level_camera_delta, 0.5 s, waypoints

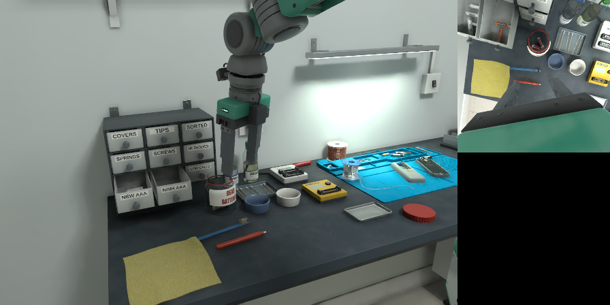R 14 241 655, -10 99 14, 68 -4 74, 70. Camera 407, -1 32 95, 100 4 0

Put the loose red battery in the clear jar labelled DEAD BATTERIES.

done
